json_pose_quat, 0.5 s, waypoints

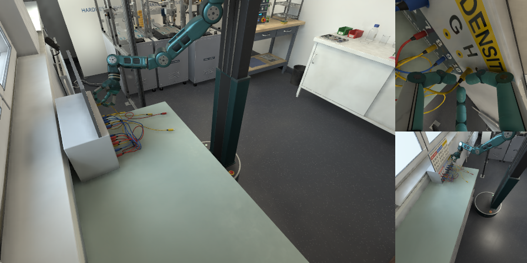R 697 -128 133, 66 -2 -75, 35 -88 33, 21, tips 0 -19 137, 16 9 137, -16 10 136. Base. Camera 770 1008 792, -41 -65 -64, -86 52 2
{"arm": {"position": [0.697, -0.128, 0.133], "rotation": [0.099, 0.907, 0.228, 0.340], "gripper": 0.021, "thumb": [0.000, -0.019, 0.137], "index": [0.016, 0.009, 0.137], "middle": [-0.016, 0.010, 0.136]}, "base": [0.000, 0.000, 0.000]}

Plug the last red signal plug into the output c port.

{"arm": {"position": [0.661, -0.127, 0.153], "rotation": [0.093, 0.868, 0.304, 0.381], "gripper": 0.020, "thumb": [0.000, -0.018, 0.136], "index": [0.016, 0.010, 0.137], "middle": [-0.015, 0.010, 0.136]}}
